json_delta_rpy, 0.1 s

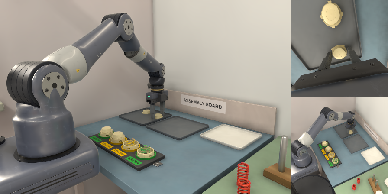R 647 193 17, 0 0 -100, 100 -1 0, 53. Base. Camera -101 -600 365, 63 74 -23, 76 -65 -4

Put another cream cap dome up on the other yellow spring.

{"arm": {"grip": 0.40}}
